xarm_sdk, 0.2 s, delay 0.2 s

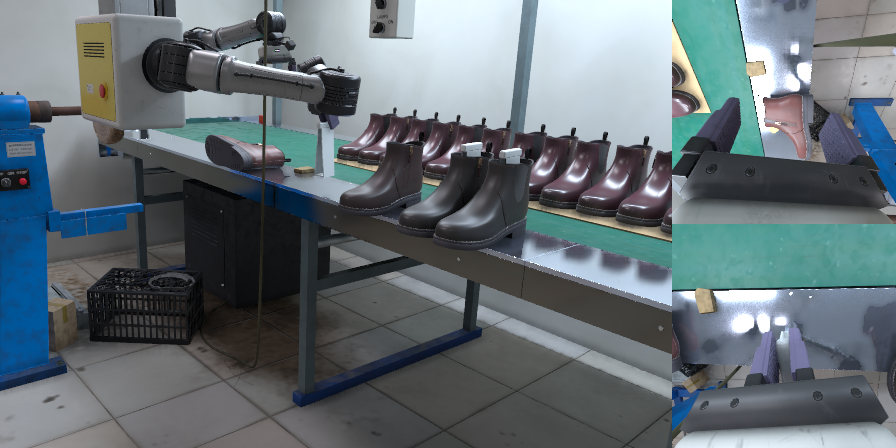R 550 -170 947, 48 8 -87, 16 -99 0, 15. L 508 62 1066, 6 -13 -99, -97 22 -9, 94. Base. Camera -625 -1642 1136, 61 75 -26, 78 -63 3
right.set_servo_cartesian([549.6, -169.8, 947.3, -179.8, -29.4, 9.2])
right.set_gripper_position(139)
left.set_servo_cartesian([508.5, 61.6, 1066.1, -174.7, -6.7, -103.5])
left.set_gripper_position(850)
base.move(0.0, 0.0, 0.0)

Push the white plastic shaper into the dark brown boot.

right.set_servo_cartesian([543.5, -242.3, 1011.7, -180.0, -28.9, 6.6])
right.set_gripper_position(1)
left.set_servo_cartesian([508.3, 61.2, 1066.0, -174.8, -6.7, -103.5])
